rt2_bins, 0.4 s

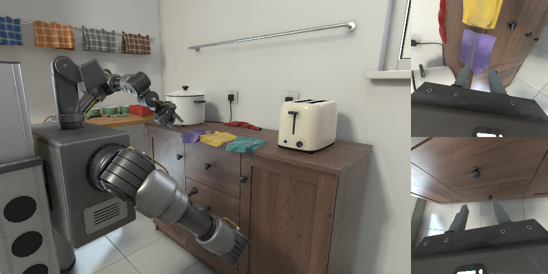R 518 -29 474, 72 23 -66, 13 -97 -19, 53. L 588 124 868, 76 -7 -65, -64 6 -76, 40. Base. Camera -224 -755 1080, 74 64 -23, 65 -76 -1

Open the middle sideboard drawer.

0 165 147 119 106 132 104 119 128 128 128 128 128 128 163 128 128 128
